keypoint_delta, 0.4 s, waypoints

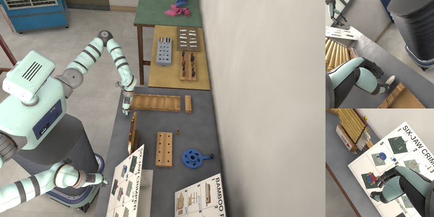R -233 940 323, 0 100 1, 99 0 17, 21, tips 13 23 104, 17 57 106, 3 56 105. L -168 1043 804, 2 99 16, 12 -16 98, 25, tips 13 -21 105, 18 -59 105, 3 -58 105. Base. Camera 1063, 4 78 62, 100 -5 0

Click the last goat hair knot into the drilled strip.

R500500500495499500504499501t500500500 L498505513499503492498499482t500501500i500500501m500500500 B500500500
